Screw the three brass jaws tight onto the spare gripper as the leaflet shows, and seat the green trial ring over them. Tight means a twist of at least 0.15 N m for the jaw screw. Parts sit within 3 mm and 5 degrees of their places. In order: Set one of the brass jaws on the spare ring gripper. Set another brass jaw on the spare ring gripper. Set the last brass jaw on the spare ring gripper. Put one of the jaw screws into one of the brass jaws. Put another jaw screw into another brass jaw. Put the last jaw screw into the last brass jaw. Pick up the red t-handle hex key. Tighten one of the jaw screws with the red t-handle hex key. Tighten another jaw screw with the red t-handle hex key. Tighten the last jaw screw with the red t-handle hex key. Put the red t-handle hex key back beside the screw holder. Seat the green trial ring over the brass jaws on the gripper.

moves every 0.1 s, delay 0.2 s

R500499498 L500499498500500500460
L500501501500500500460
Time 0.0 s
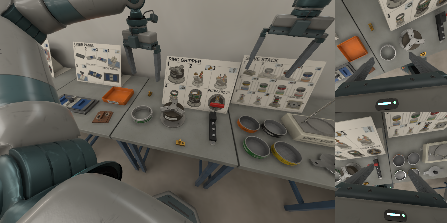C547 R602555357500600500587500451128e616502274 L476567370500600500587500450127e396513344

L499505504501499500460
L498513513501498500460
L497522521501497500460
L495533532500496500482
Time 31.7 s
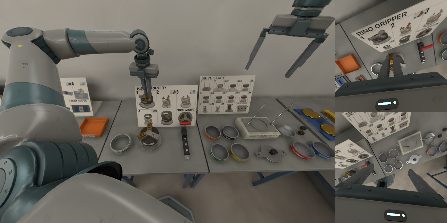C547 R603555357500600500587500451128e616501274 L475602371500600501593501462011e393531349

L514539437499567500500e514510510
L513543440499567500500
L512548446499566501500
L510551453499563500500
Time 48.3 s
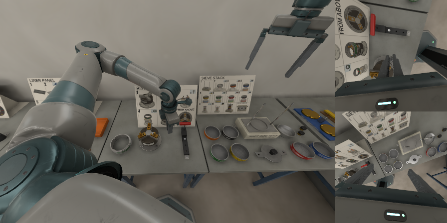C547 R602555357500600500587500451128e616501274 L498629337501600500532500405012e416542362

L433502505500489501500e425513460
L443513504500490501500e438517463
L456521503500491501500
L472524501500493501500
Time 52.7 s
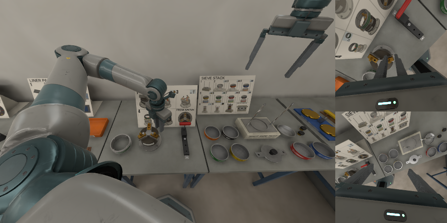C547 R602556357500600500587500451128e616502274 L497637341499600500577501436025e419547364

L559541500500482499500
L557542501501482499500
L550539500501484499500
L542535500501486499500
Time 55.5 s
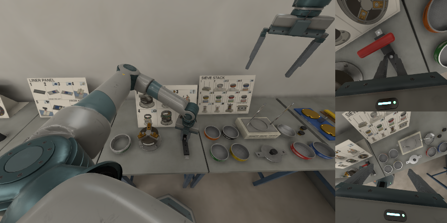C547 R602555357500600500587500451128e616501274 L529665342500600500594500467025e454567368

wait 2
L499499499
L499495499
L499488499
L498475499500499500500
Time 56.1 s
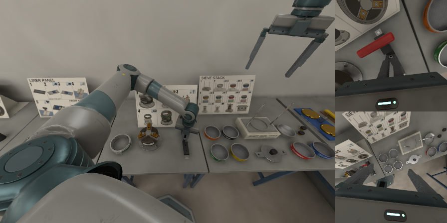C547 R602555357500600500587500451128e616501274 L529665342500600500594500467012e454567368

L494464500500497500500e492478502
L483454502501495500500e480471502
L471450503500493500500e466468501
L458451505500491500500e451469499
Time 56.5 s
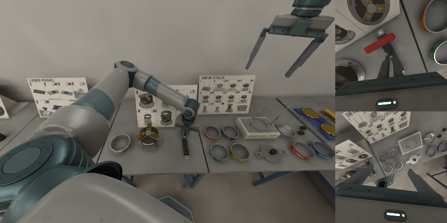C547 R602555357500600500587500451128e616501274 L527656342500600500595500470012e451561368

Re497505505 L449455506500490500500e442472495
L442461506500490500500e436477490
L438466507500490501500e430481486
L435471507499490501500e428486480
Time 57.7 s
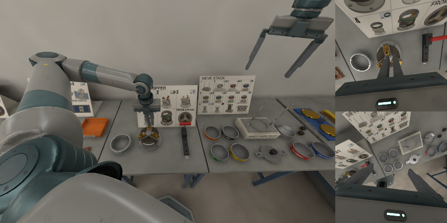C547 R603556357500600500587500451128e617502274 L473634350500600500600500501012e391549350

hold
hold
hold
hold
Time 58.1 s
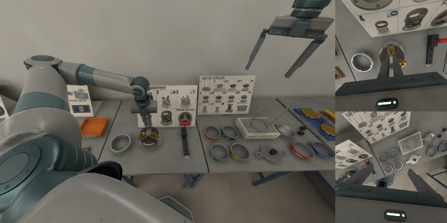C547 R603556357500600500587500451128e616502274 L472636350500600500600500501012e389550349

L501503499
L501507499
L501511499
L501512499
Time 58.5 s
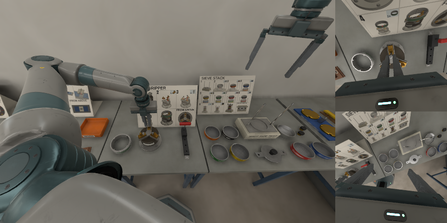C547 R603556357500600500587500451128e617502274 L472637350500600500600500501012e389551349

hold
L500504499
hold
hold
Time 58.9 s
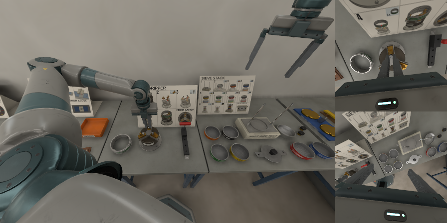C547 R602556357500600500587500451128e616502274 L472640350500600500600500501012e390552349

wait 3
L501499498
hold
hold
L501498499
hold
hold
L501503498
L501507498500499500513
L500507498
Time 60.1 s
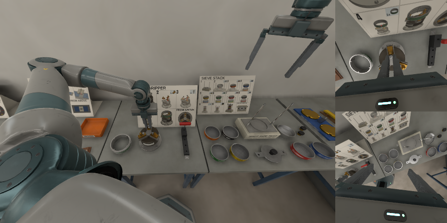C547 R603556357500600500587500451128e617502274 L472640350500600500600500501012e390552349

hold
hold
hold
L501496499
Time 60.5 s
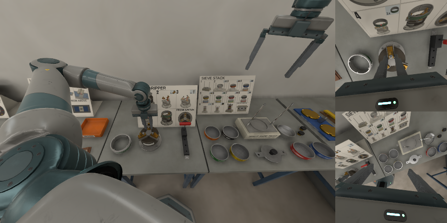C547 R602556357500600500587500451128e616502274 L472642350500600500600500502025e390553349

L501491499
L501483499
L500476498
L500472498
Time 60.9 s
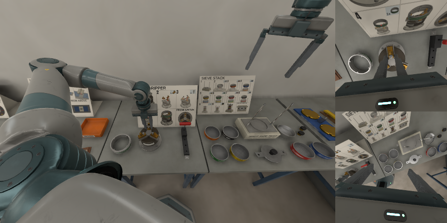C547 R602556357500600500587500451128e616502274 L472639350500600500600500502025e390552349

L500470499
L500475499e499487499
L500482498e501490500
L500490498
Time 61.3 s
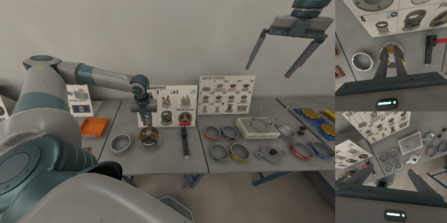C547 R603556357500600500587500451128e617502274 L472631350500600500600500502025e388549348

hold
L501497499
hold
hold
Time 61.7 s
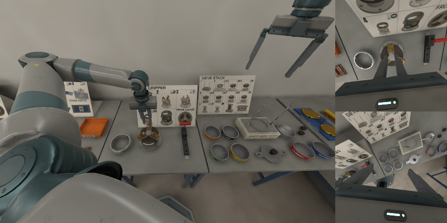C547 R602555357500600500587500451128e616502274 L472629350500600500600500502025e388547348

B500500505
B500500519
B500500536
B500500546
B500500543
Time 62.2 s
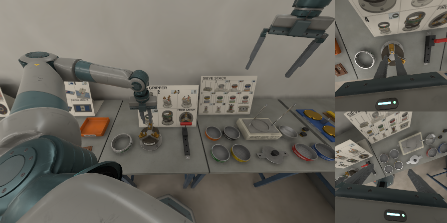C547 R602555357500600500587500451128e615502276 L472628350500600500600500502025e385547347

B500500528
hold
hold
hold
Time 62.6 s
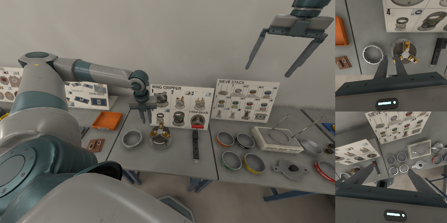C547 R603555357501600499587499451128e618502274 L473629350500600500600500502025e390547348

hold
hold
hold
hold
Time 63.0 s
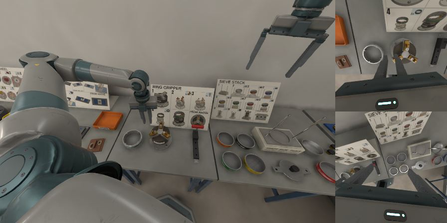C547 R602555357500600500587500451128e616502274 L472628350500600500600500502025e388547348

hold
hold
R503499494 L506499499500500500540
R504499490 L511500499500501500540
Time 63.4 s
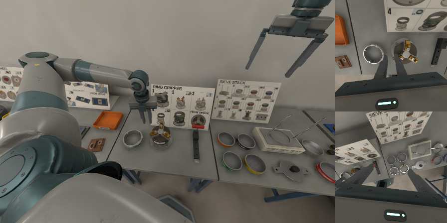C547 R603555357500600500587500451128e617502274 L472629350500600500600500502025e389547348

R509498481 L523501499500501500540
R515498472 L536502499500502500531
R523497461 L551503500501503500500
R528497452 L562504500501503500500
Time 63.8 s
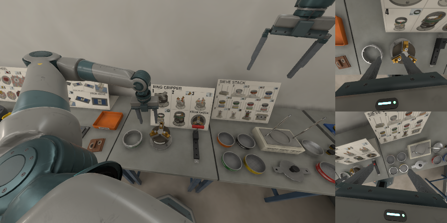C547 R604555354500600500587500451128e621501270 L477629350500600500600500502089e395546352

R531497446e537497452 L568505500500504500500e573497531
R531497442e536498449 L570505501500504500500e576497528
R531497441e533500448 L570506501500504500500e576499523
R531497441e531503448 L570507500501504499500e575502518
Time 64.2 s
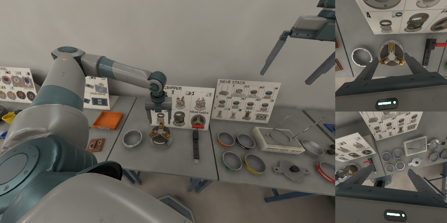C547 R614555337500600500587500451128e632500254 L498631351499600500600501497095e417546363

R531498443e529507449 L571507500501504499500
R530499445e526508451 L571507501501504499500
R527501451e522509457 L570507501500504499500
R522501458e517509463 L568508501500504499500
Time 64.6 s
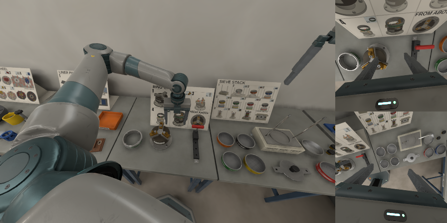C547 R623554321500600501587500451128e642501236 L518633352499600500600501493095e441546368

R515502469e512508475 L561508501500503499500
R509503480e508507484 L553507501501503499500
R504502489e504504493 L538507501
L525506500501502499500
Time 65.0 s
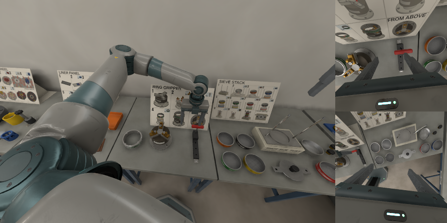C547 R630555309500600500587500451128e647503226 L540636352499600500599501489095e461548369

R499499498500500500500 L512504500
hold
hold
R498499499
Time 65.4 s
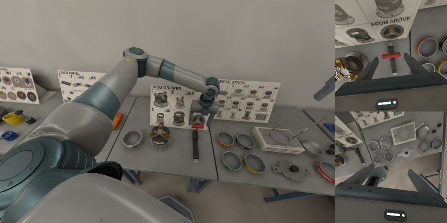C547 R631556307500600500587500451128e647503224 L549638352499600500599501487095e468550367

hold
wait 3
R497498499 L497499500
L497499501
hold
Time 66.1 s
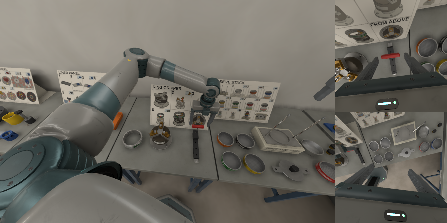C547 R631556307500600500587500451128e647504224 L549638352500600500599500487095e468550368

R497498499
hold
hold
hold
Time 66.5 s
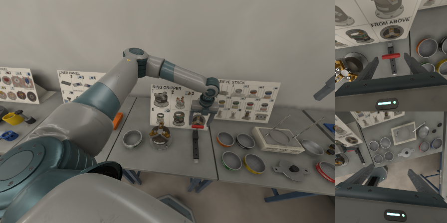C547 R630555307500600500587500451128e647503224 L548638353500600500599500487095e467550368

L498506498
L497512498
L497520498
L498523499
L499520499
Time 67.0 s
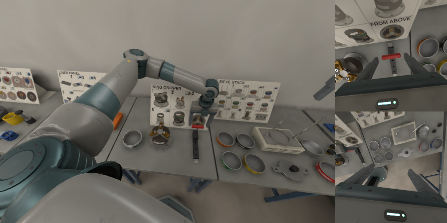C547 R630555307500600500587500451128e647503224 L548641353500600500599500487095e467552368

L499514500
hold
L498503499
hold
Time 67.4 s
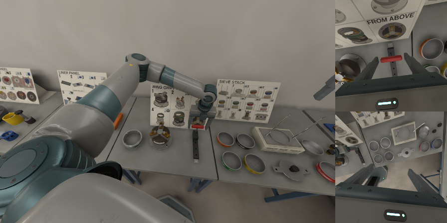C547 R630555307500600500587500451128e647503224 L548647352500600500599500487095e468556368

L499500499500500500460
L499499500499500500460
L499499500499500500460
L499499500500500500490
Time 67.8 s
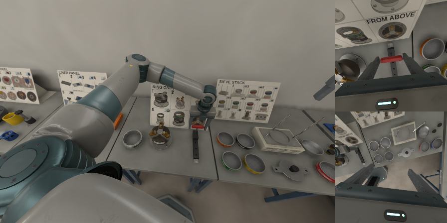C547 R630555307500600500587500451128e647503224 L548647352500600500599500487074e468556368

L499498499500500500490
L499494499500500500490
L499487499
L499475499
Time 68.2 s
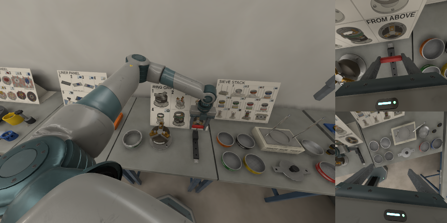C547 R630555307500600500587500451128e647503224 L548647352499600500599500487074e468556368

L498463499500499499500e498477500
L496451499500494500500
L492442498500489500500
L483438496500483500500
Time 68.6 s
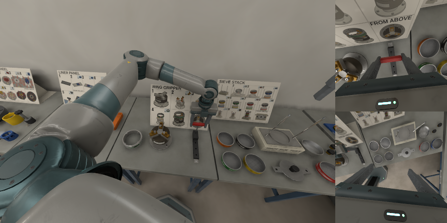C547 R630555307500600500587500451128e647503224 L548637352500600500599500489074e466549368

L472439494500479500500
L459445491500476500500
L450451489499475500500
L443460487499475501500e447474496
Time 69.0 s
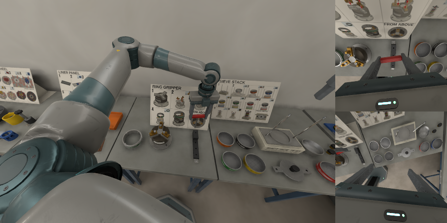C547 R630555307500600500587500451128e647503224 L539615351501600500599499514074e457537368

L438467486499475501500
L435475485499475501500
L432483485499475501500
L432494485500475501500
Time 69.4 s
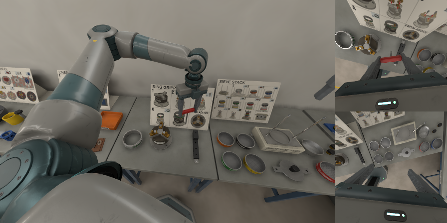C547 R630555307500600500587500451128e647503224 L519605347501600500591499541074e439530366

L435506486500476501500
L447518488499479501500
L460526490499482500500
L476526494499486500500
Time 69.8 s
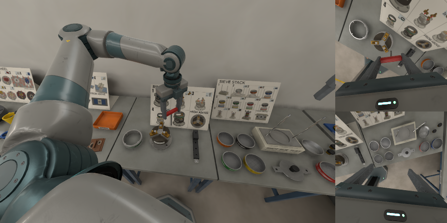C547 R630555307500600500587500451128e648503224 L502606343500600500579500561074e419531362

L487521496500490500500e491510498
hold
L498505498
hold
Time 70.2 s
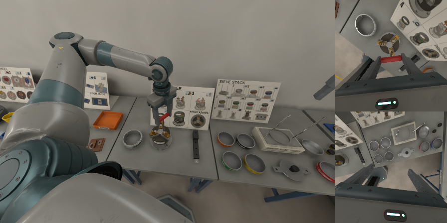C547 R630555307500600500587500451128e648503224 L496614342500600500570500571074e414535361

L499500499
hold
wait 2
L500499499
L501499498
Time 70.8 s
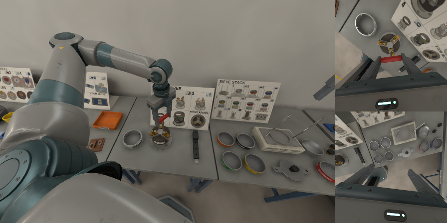C547 R630555307500600500587500451128e648503224 L495614342500600500570500571074e413536361

hold
hold
hold
hold
L501503498
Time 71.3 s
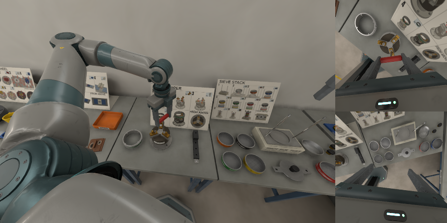C547 R630555307500600500587500451128e648503224 L496614341500600500570500571074e414535361

L502507497
L502510496
L501511497501503500500
L500508498500523500500
L500504499500545500500
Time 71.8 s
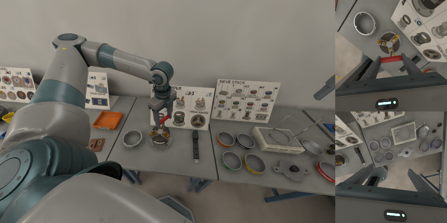C547 R630555307500600500587500451128e648503224 L496617341500600500571500570074e415537362

L500501499500563500500e500504501
L500501499500570500500
L501501499500573499500e501501500
L501501499500574499500
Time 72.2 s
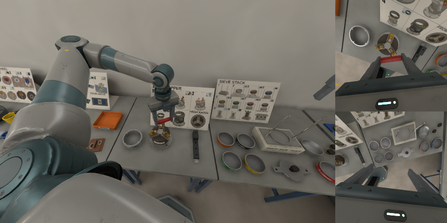C547 R630555307500600500587500451128e648503224 L496618341499600500598501521074e416538362

L501501499500574499500
L501501499500574499500
L501501499500574499500e499504500
L501501499499574499500
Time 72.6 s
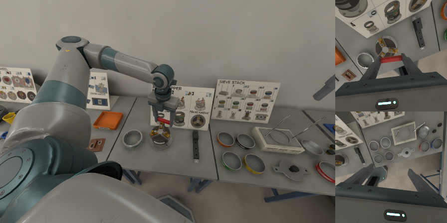C547 R630555307500600500587500451128e648503224 L496618341499600500582501442074e416539362

L501501499499574499500
L501501498500574499500e499504500
L501501498500574499500
L501501498500574499500
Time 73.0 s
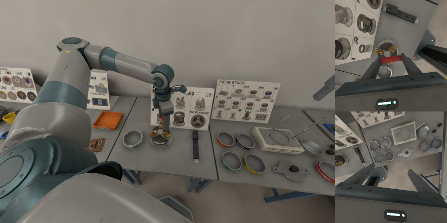C547 R630556307500600500587500451128e648504224 L496619341499600500502500400074e416540362

R500499499 L501501498499574499500e498503500
L501501498499574499500
L501501498499574499500
L501501498499575499500e498504500
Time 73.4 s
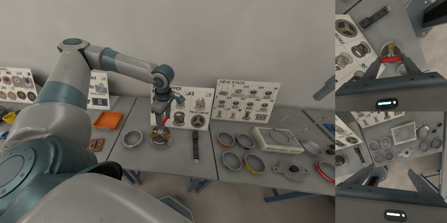C547 R631556307500600500587500451128e648504224 L496619341499600501435500424074e416540362

L500501498499575499500
L500501498499574499500
L500501498499574499500e499502499
L500501498500574500500
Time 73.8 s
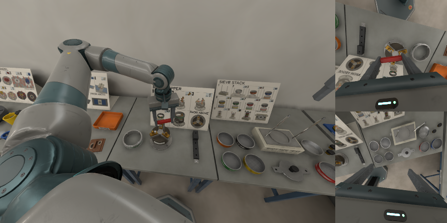C547 R631556307500600500587500451128e648504224 L496619341499600500400499507074e415541362

L500501498500574500500
L500501498500574500500
L500501499499574500500e500502500
L500501499499571500500
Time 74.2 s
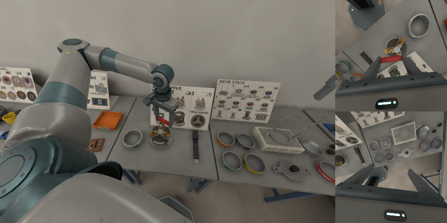C547 R631555307500600500587500451128e648503225 L496618341499600501430499571074e415541362

L500501499499551499500
L500501498500529499500
hold
hold
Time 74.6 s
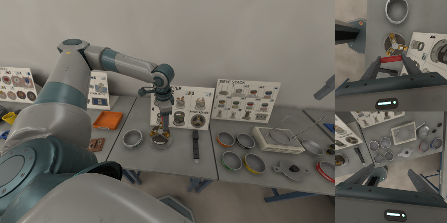C547 R631555307500600500587500451128e648503225 L497618341500600500487500599074e415541362

L500501499
hold
hold
L500496499500494499500
L500493499500485499500
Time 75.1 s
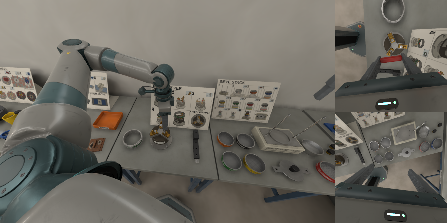C547 R631555307500600500587500451128e648503225 L497618341500600500489500599074e415541362

L500492499500467499500
L500494499500449499500e501494499
L500497498500436500500
L499498499500430500500
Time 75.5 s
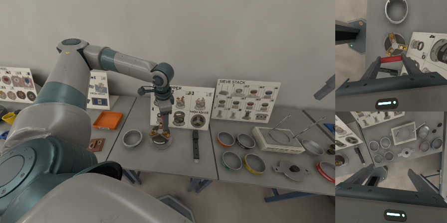C547 R630555307500600500587500451128e648503224 L497616341500600500460500592074e415540362

L500499499500428500500
L499499500500428500500e502497500
L499499499500428500500
L499499499500428500500
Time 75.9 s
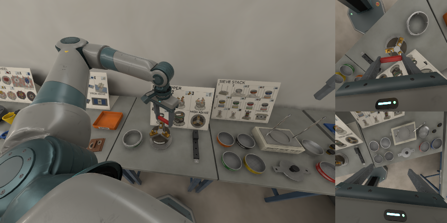C547 R631555307500600500587500451128e648503224 L497616341500600500407500536074e415539362

L499499499500427500500
L499499499500427500500e501499501
L499499499500427499500
L499500499500428499500e501495499
